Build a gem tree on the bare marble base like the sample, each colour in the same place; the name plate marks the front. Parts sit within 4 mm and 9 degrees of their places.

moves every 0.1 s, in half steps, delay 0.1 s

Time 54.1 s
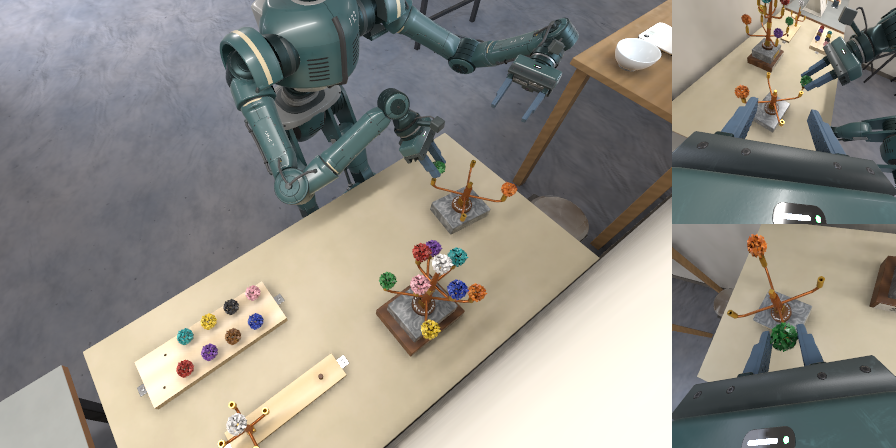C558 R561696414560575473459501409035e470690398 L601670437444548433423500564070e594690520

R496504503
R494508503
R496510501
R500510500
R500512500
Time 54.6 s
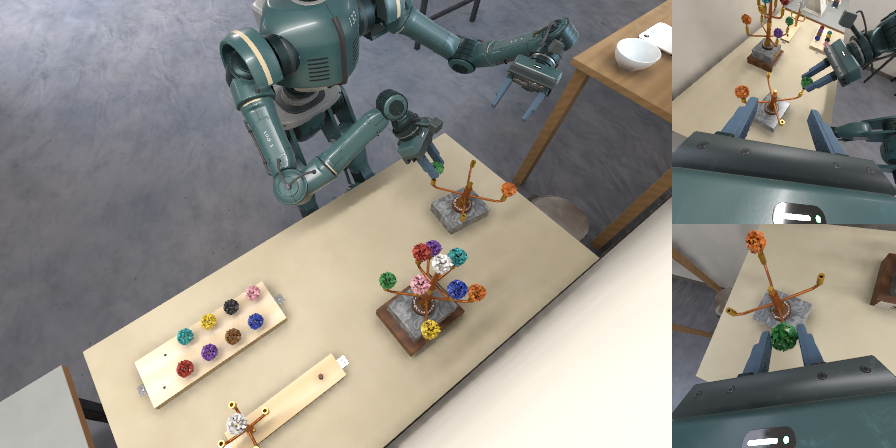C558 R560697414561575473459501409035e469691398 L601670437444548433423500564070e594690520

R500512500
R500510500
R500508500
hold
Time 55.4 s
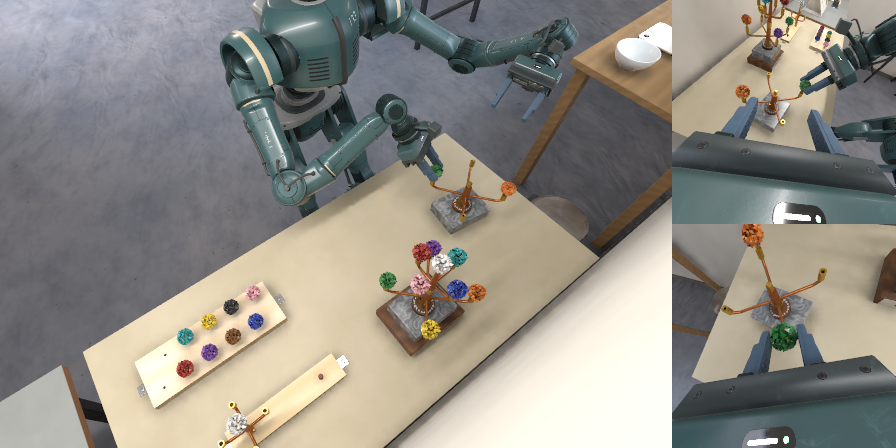C558 R561700414561575473458501409035e468693398 L601670437444548433423500564070e594690520

R500508500
R500504500500500500510
R500502500500500500509
R500500500
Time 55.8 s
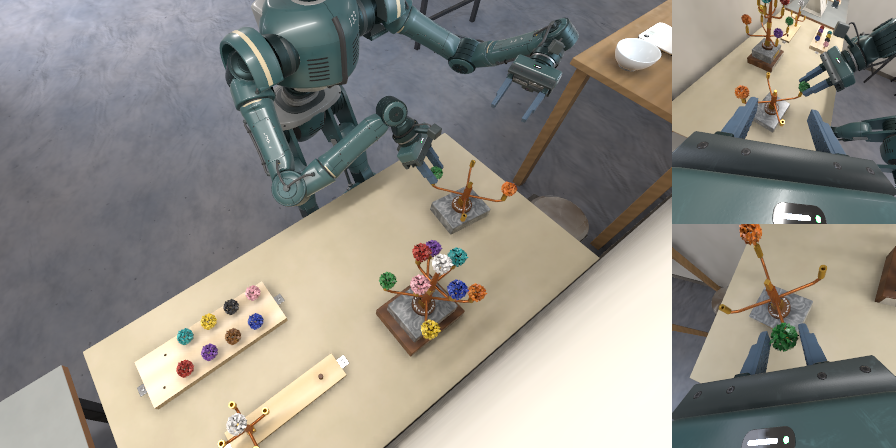C558 R561702414560575473458501409045e468693398 L601670437444548433423500564070e594690520

hold
R500498500
R496490501
R492482503
R489468504
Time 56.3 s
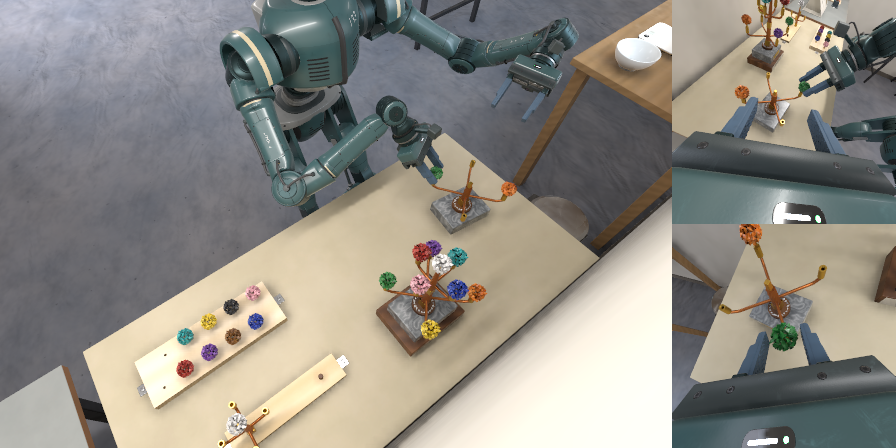C558 R560700415560575473459501409044e468692398 L601670437444548433423500564070e594690520

R482456503
R468446493498504500500e493460475
R451444478498508500506e477448463
R435454457500514500500e449444454
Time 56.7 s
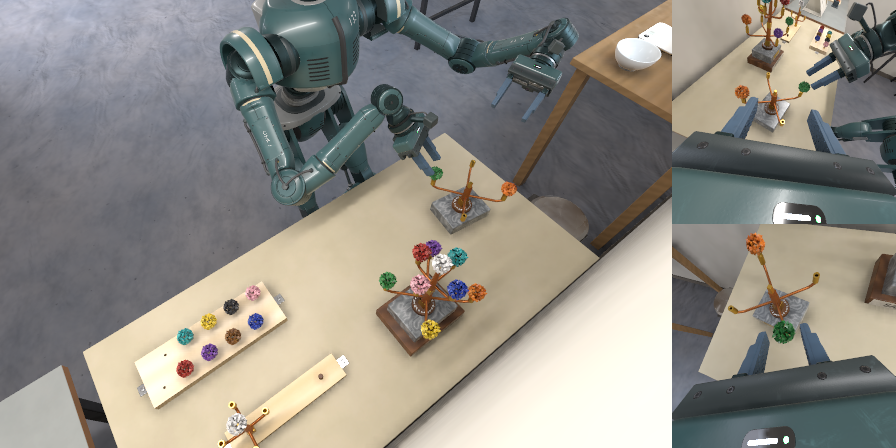C558 R555690414560575471457500410046e466685393 L602670437444548432423500564070e594690520

R424468436500520498500e428460460
R420480425498522498500
R421488423498522500500
R423496420498522500500
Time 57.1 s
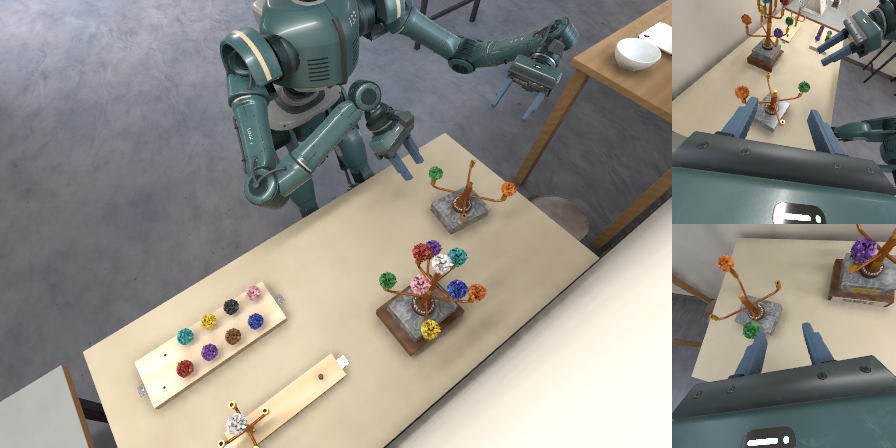C558 R538684401556574463445500417050e449679386 L601670437444548432423500564070e594690520

R423500418498522500500
R423504418498524498500
R423508418498526498500
R423512418498528498500
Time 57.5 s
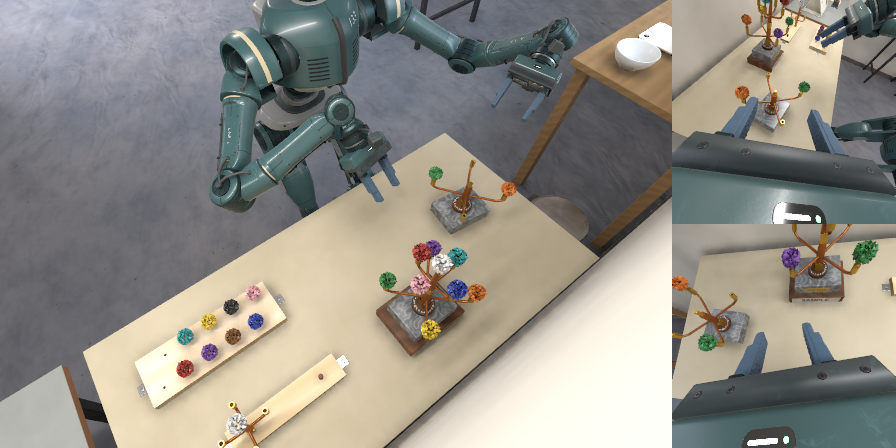C558 R521684383549573452431500428050e429678386 L601670437444548432423500564070e594690520

R425514418498530500500
R425520418498532500500
R427526418496534499500
R427532420496534499500
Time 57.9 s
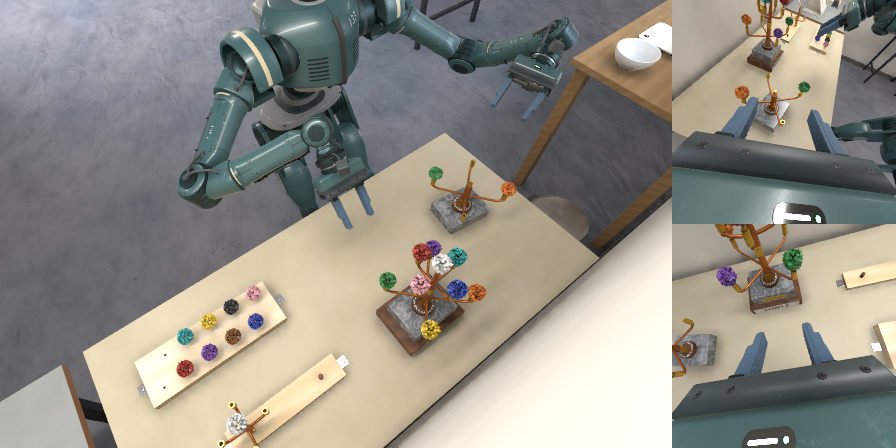C558 R505688366538572442416499445050e413676390 L601670437444548432423500564070e594690520

R427536421496536499500
R428538423496536499500
R428538423496536499500
R426536426498538498500
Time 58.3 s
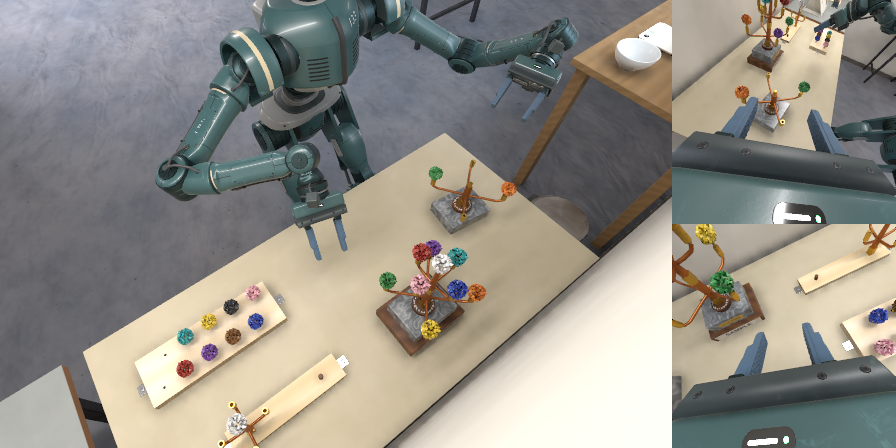C558 R489696349522570432405499469050e403674394 L601670437444548432423500564070e594690520

R423534430498538498500
R419530433498538500500
R414526436500538500500e479484508
R408520439500538500500
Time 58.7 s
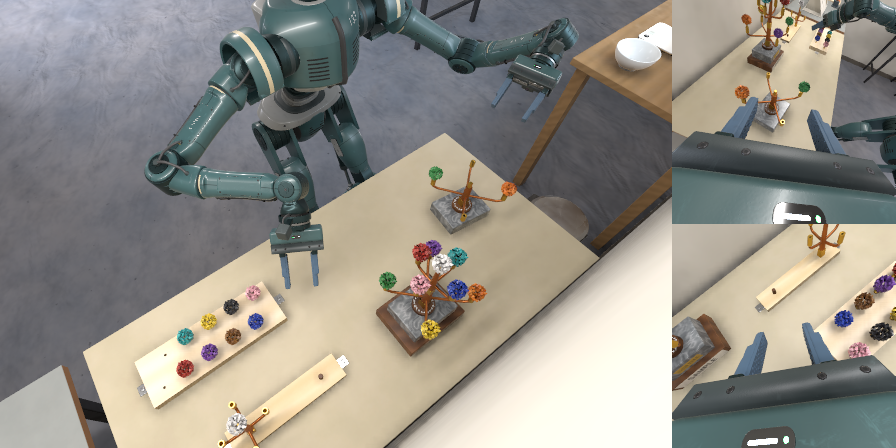C558 R472703334502569428400500497050e399672396 L601670437444548432423500564070e594690520

R404512442500536498500
R401508446502536498500
R400506451502536500500
R400506453502536500500
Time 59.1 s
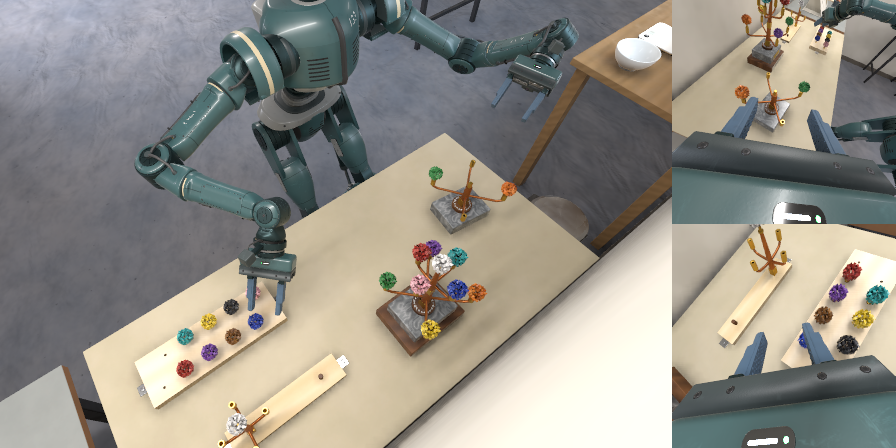C558 R450706322483570430403501524050e394668398 L601670437444548432423500564070e594690520

R401510455504534499500
R405522456504532499500
R415532458502528500500
R446538471500518500500
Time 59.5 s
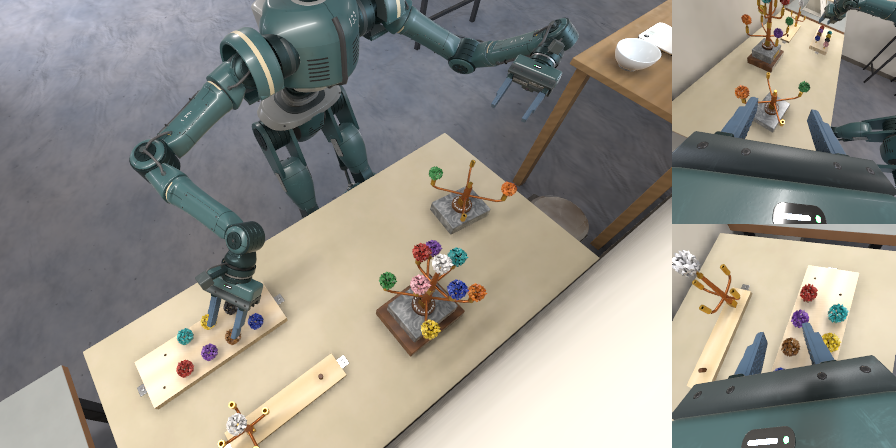C558 R429709312467571438412501547050e394668399 L601670437444548432423500564070e594690520

R475536486500508500500
R493524495
R500512498
hold
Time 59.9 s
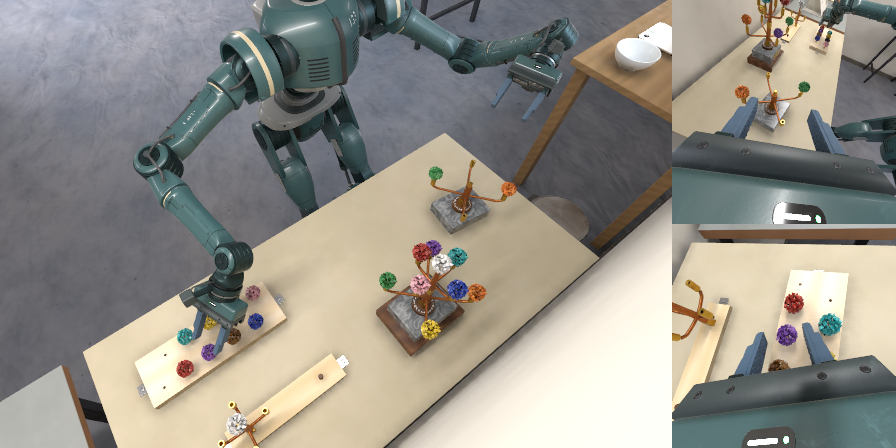C558 R424715309464572440415501552050e395670398 L601670437444548433423500564070e594690520

hold
hold
R497514496
R495528493
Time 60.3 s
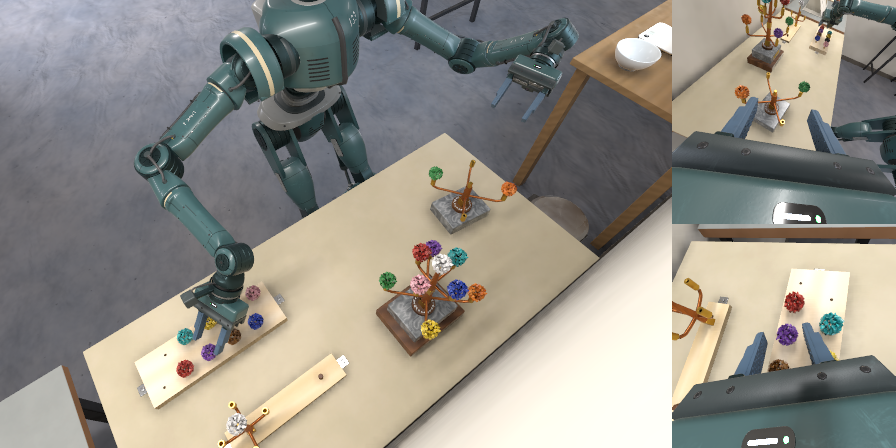C558 R424716309464572440415501552050e395670398 L601670437444548432423500564070e594690520

R494536491
R496534491
R495532493
R495526493
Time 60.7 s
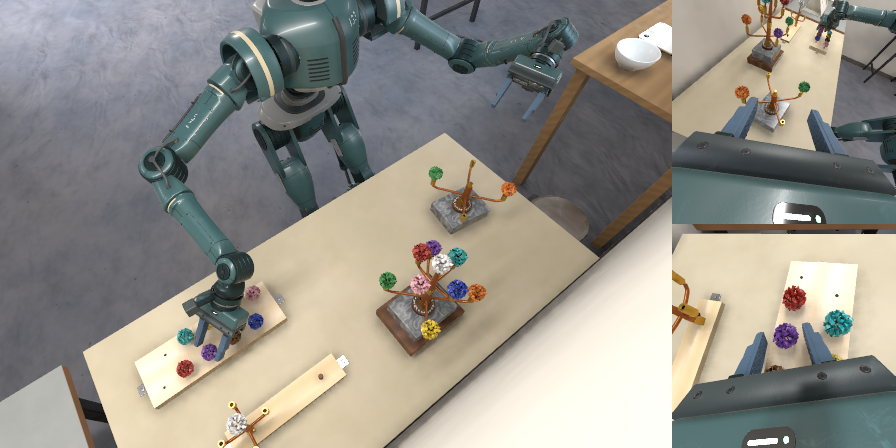C558 R423724307464572440415501552050e397673398 L601670437444548433423500564070e594690520

R497514496
R500506498
hold
hold
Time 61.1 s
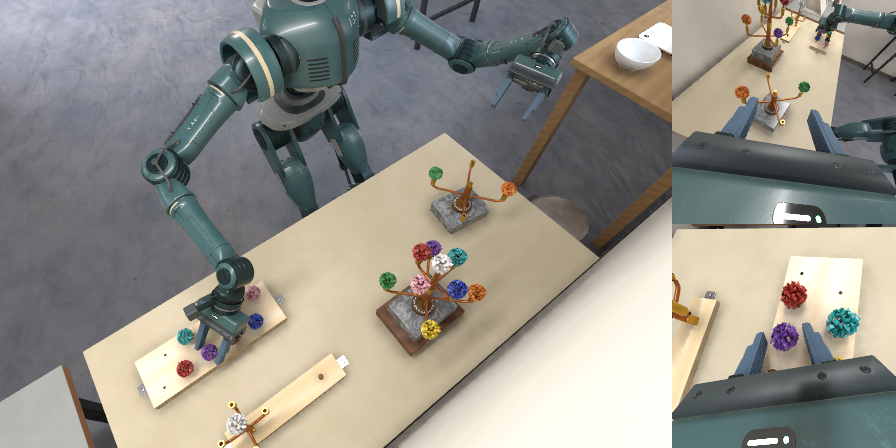C558 R422726306464572440415501552050e397674398 L601670437444548433423500564070e594690520

R500500500500500500473
hold
hold
hold
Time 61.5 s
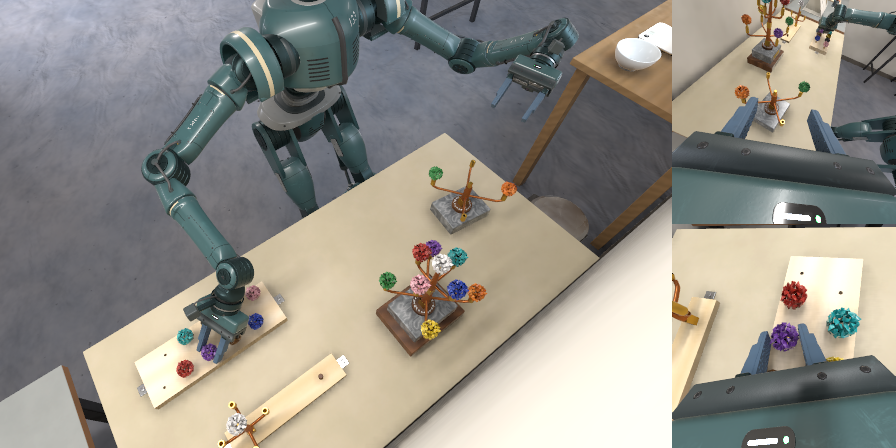C558 R422726306464572440415501552036e397674398 L601670437444548433423500564070e594690520

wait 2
R500498500
R500490500
R500480500
R500464500
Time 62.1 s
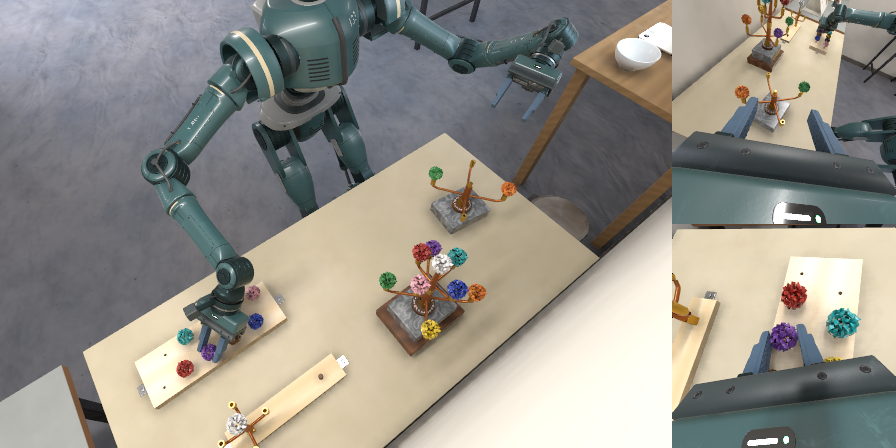C558 R422725306464572440415501552035e397673398 L601670437444548433423500564070e594690520

R504454501
R528450509500494500500
R556454519500486500500
R580466528500480500500
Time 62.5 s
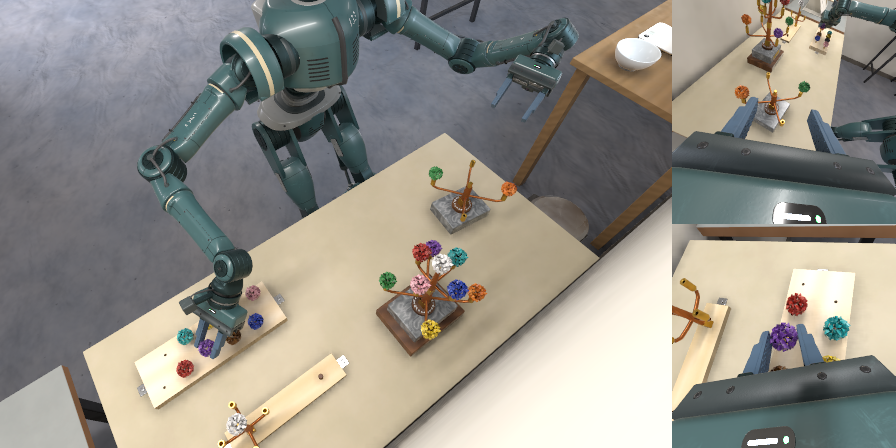C558 R426715308466571439413501549035e396671398 L601670437444548433423500564070e594690520

R595476534500476500500
R602484537500474500500
R603486541500472500500
R600484547500470500500
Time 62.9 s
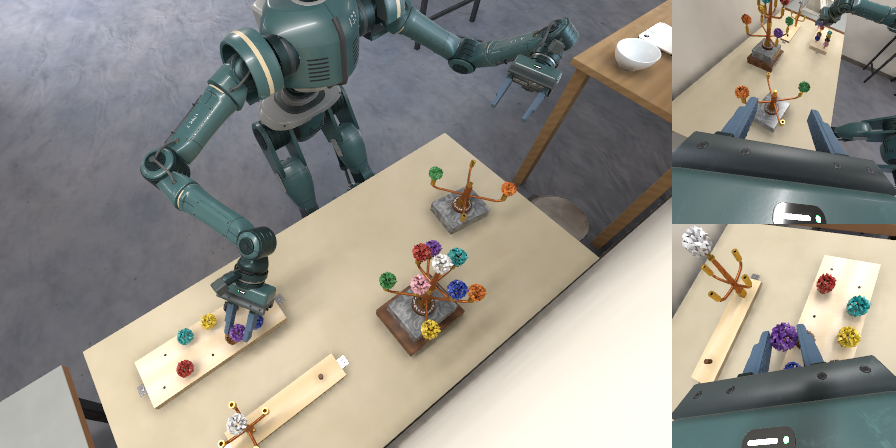C558 R447710315477571434406501533035e400673396 L601670437444548433423500564070e594690520

R595482552500470500500e517502491
R592482559500468500500
R590478561500468500500
R588478564500468498500
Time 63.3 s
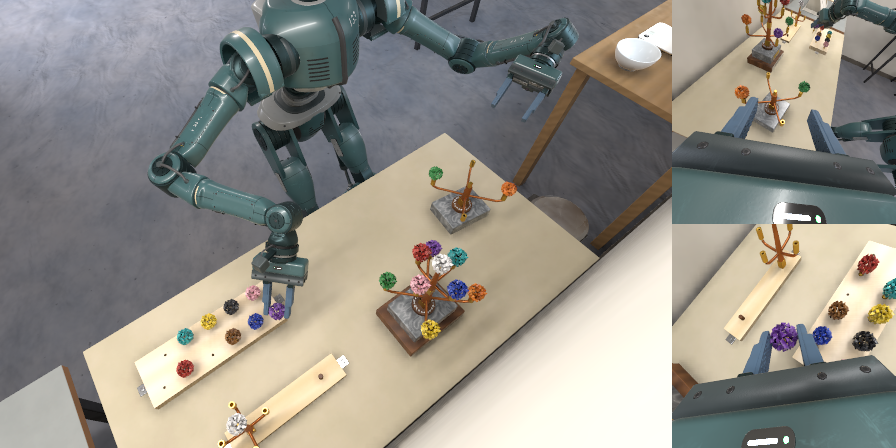C558 R467706327493571430401500510035e403674394 L601670437444548433423500564070e594690520

R588478564502468500500
R587478566502468500500
R587476568500468500500
R585476568500466500500
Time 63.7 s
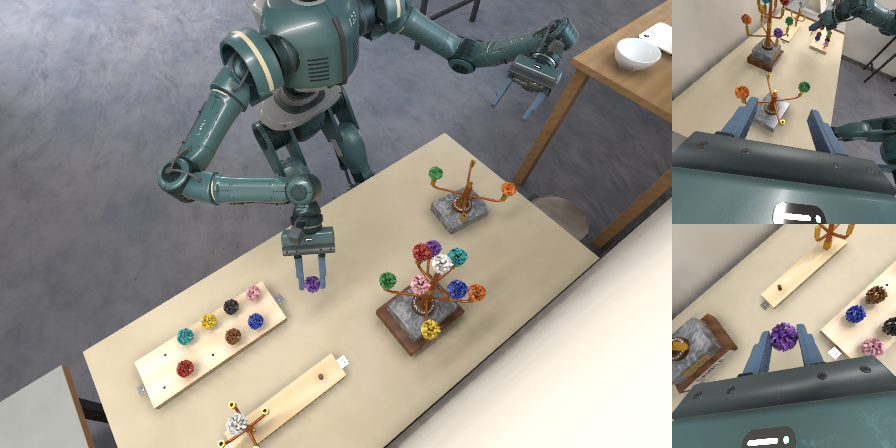C558 R487701341510571431401501486035e410677392 L601670437444548433423500564070e594690520

R585476568502466500500
R584476571502466500500
R584476571500468500500
R584476571500468500500
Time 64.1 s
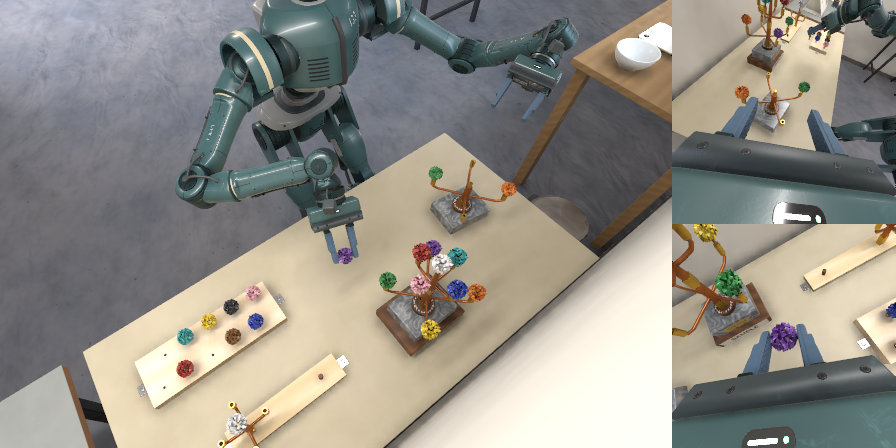C558 R505696356527572435407500462035e421680389 L601670437444548433423500564070e594690520

R584478572500466500500
R584478572502466498500
R584480574502466500500
R586482572500466500500e570496496
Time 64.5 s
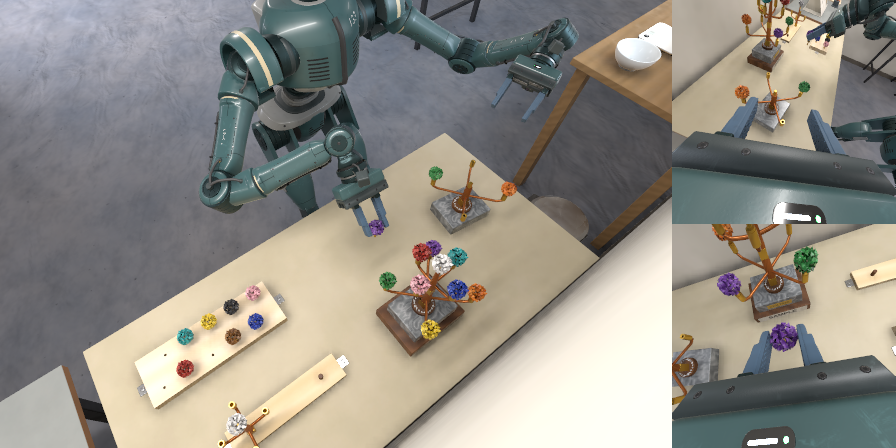C558 R523691371542572444419501441035e435682387 L601670437444548433423500564070e594690520

R584484574500466500500
R584484574500468498500
R584486574502468498500
R584488574502466500500
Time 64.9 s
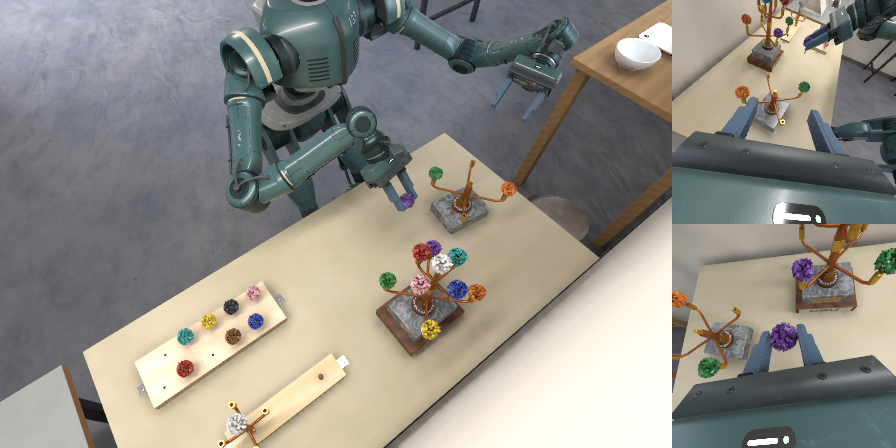C558 R542687387554571456436501423035e451681387 L601670437444548433423500564070e594690520

R582490575500466500500
R582492575500468498500
R583496577500468500500
R583500577500466500500
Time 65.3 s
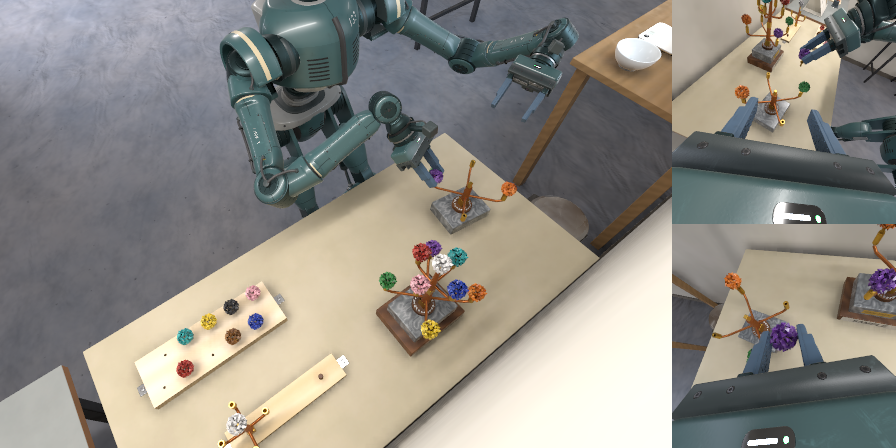C558 R560686403563572470457501410035e467680391 L601670437444548433423500564070e594690520

R583502577500466498500
R582504575502468498500
R580510575502468500500
R576520572500470500500
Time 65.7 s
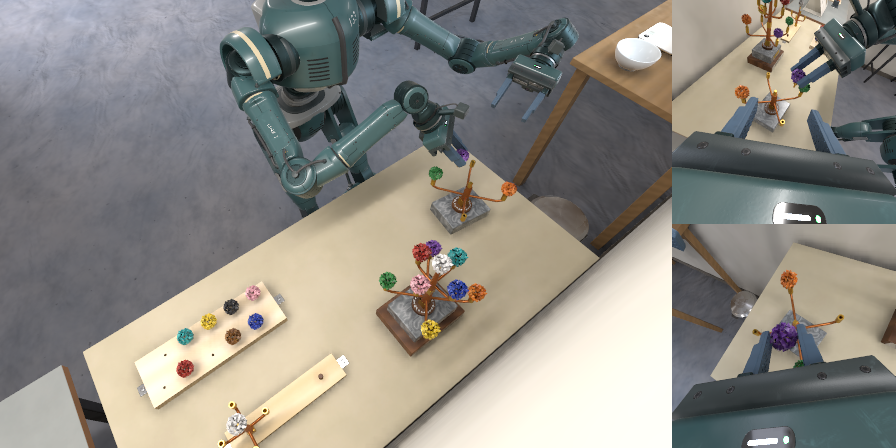C558 R578686419569572487480501402035e481678398 L601670437444548433423500564070e594690520

R566530563500474498500
R541534537500484498500
R514534512
R500524500
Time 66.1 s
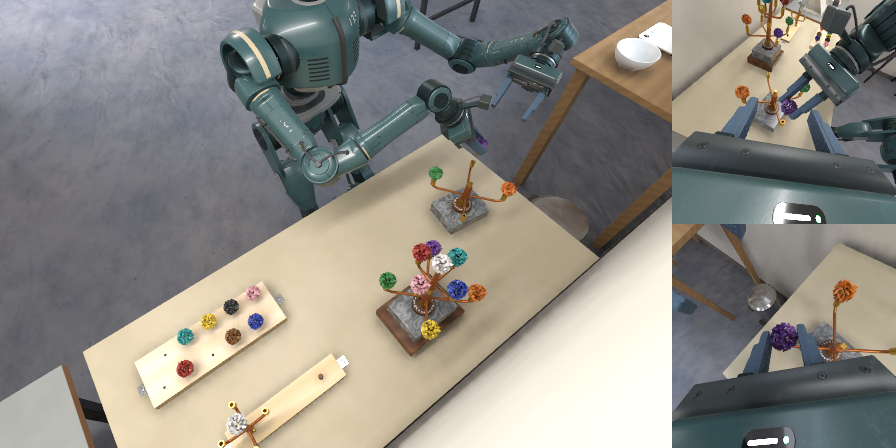C558 R590692430570571498496500400035e487680403 L602670437444548433423500564070e594690520

R498516498
R500508500500500500500
R500504498
R500502498
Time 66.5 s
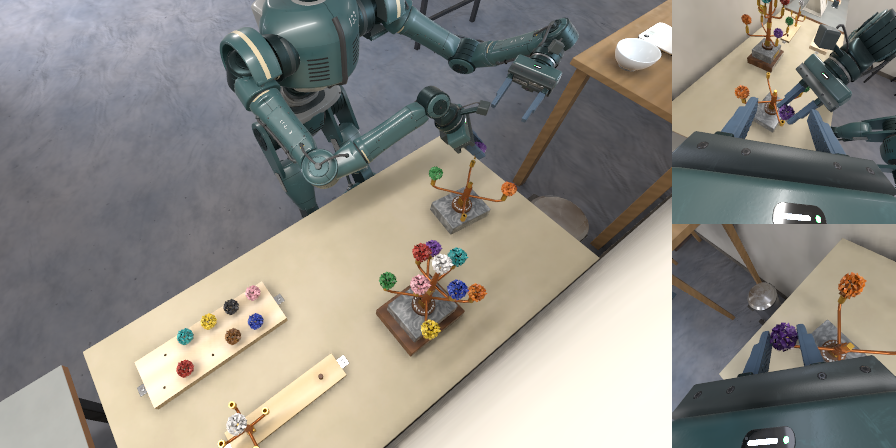C558 R590695430570571498496501400035e486681403 L601670437444548433423500564070e594690520

hold
hold
R498504502
R498508502
R498510502
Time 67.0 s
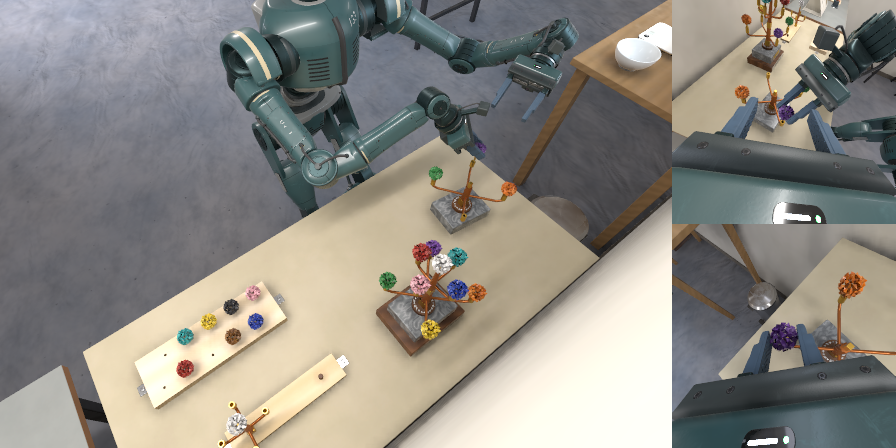C558 R590696430570571498496501400035e486682404 L601670437444548433423500564070e594690520

R500510500
R500510500
R500512500
R500510500
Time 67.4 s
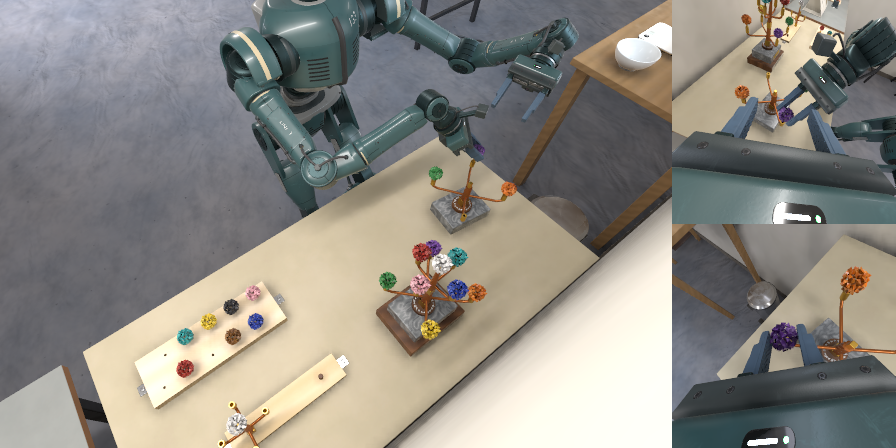C558 R590698430570571498496501400035e486683404 L601670437444548433423500564070e594690520

R500508500
hold
hold
hold
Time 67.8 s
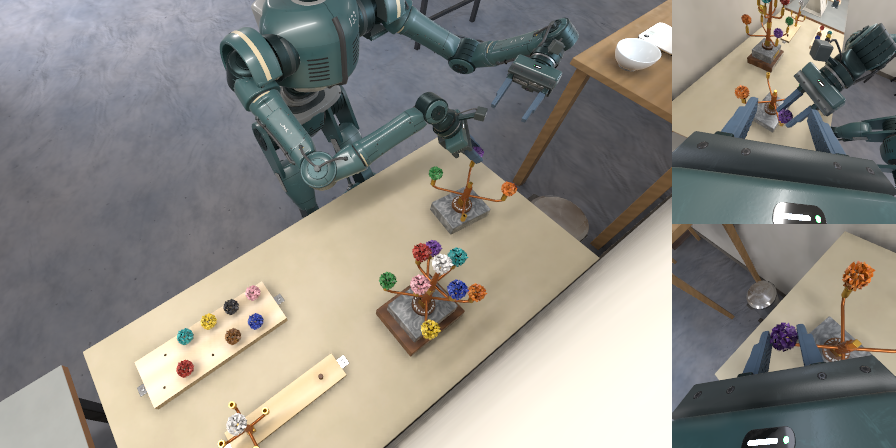C558 R590700430570571498496501400035e485684404 L601670437444548433423500564070e594690520

R500504498
R500510498
hold
R500504500500498500510
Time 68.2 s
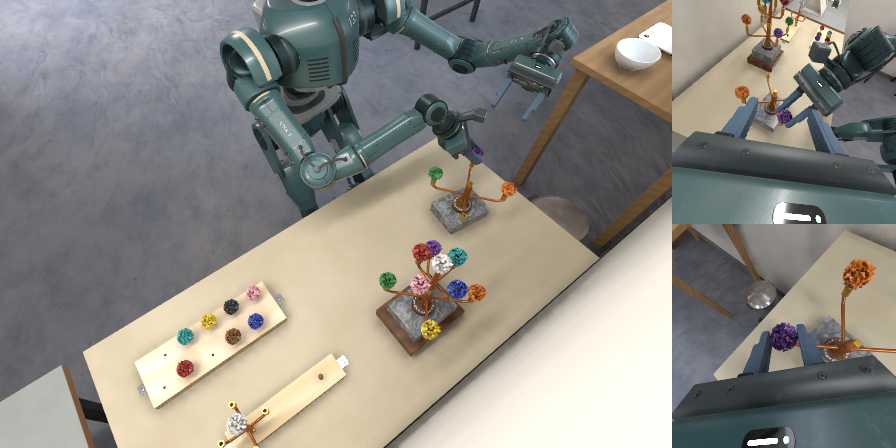C558 R590701430570571498496501400035e485684404 L601670437444548433423500564070e594690520

R500502500500498500509
hold
hold
R498498500
R494492501
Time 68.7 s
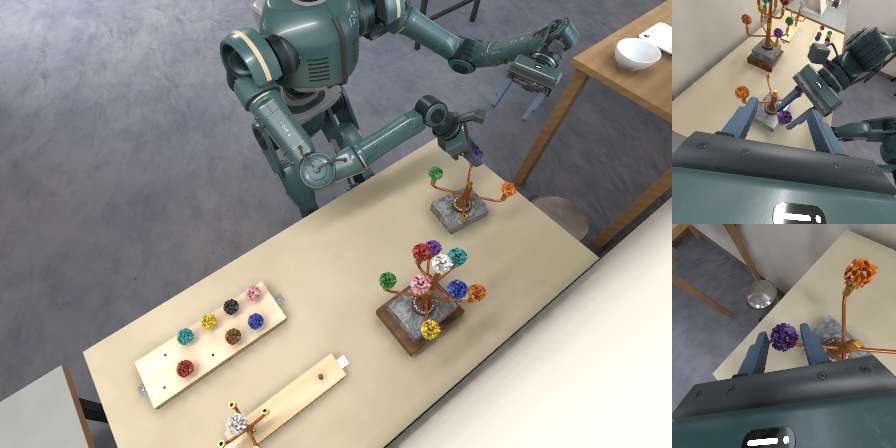C558 R590701430570571498497501400044e485684404 L601670437444548433423500564070e594690520

R488484500
R478474500
R467466498500502500500
R450458493500506500500
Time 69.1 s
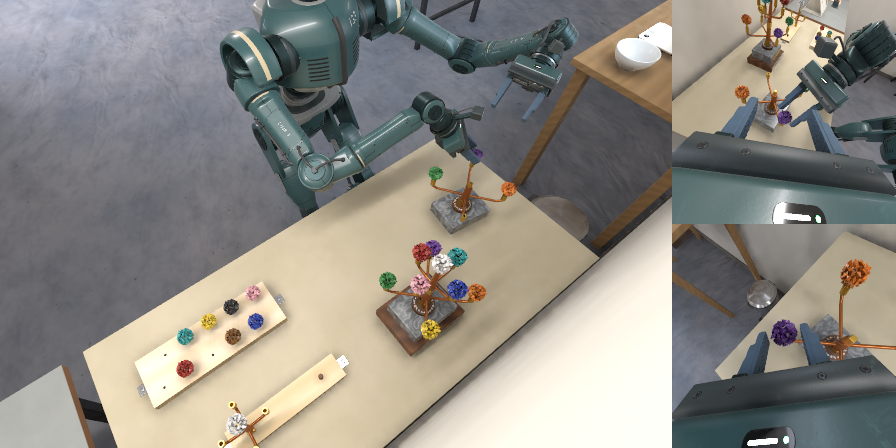C558 R586697430570571498497501400044e483683401 L601670437444548433423500564070e594690520

R436456485500510502500
R421464469500518502500
R411476455500526500506
R407488445500530500500
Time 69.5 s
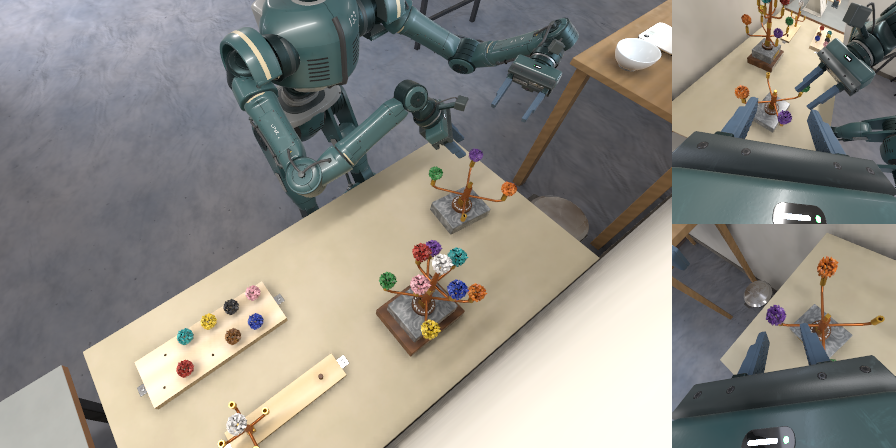C558 R571689425569571491486501401044e473682395 L601670437444548432423500564070e594690520

R406496439500534502500
R408502437500536502500
R409508435500538500500
R411512434500538500500
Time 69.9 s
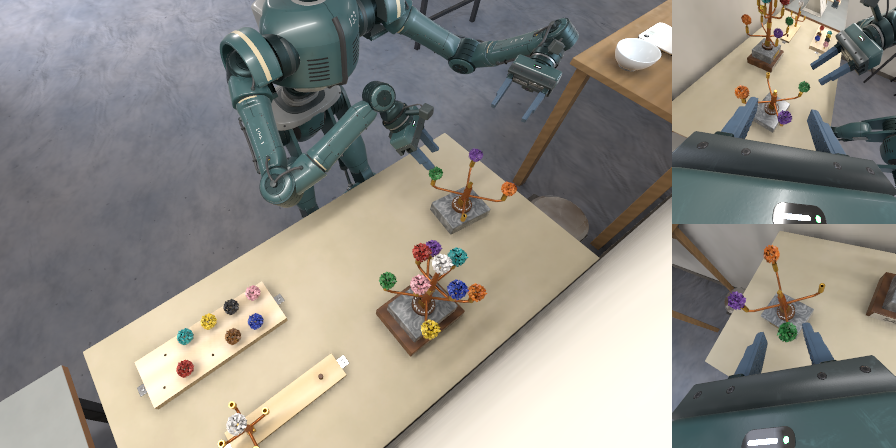C558 R551688413565571474463501407050e458683390 L601670437444548432423500564070e594690520

R411514434500538500500
R411514434500538502500
R413514434500538502500
R414514436500538502500
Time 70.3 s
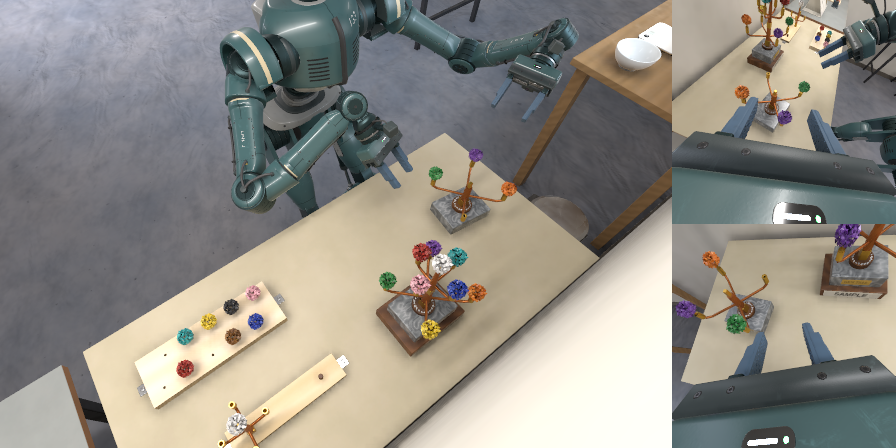C558 R532691399556571458438501421050e441684388 L601670437444548432423500564070e594690520

R414514436500538500500
R417514431500538500500
R422514428500538502500
R420514429500538502500
